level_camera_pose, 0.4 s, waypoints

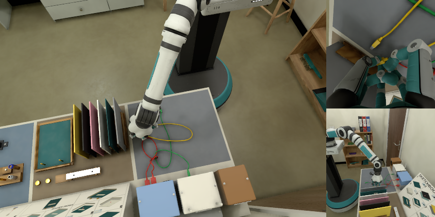R -147 878 279, -28 96 6, -11 3 -99, 9, tips 0 -11 148, 26 -8 108, 7 11 148, -6 11 148, 20 6 93. Base. Camera 927, -3 91 40, 100 4 0
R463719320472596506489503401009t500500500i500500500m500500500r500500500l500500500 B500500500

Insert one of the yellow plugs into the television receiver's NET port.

R476717313446583511519524405000t500514492m498494497r505490494
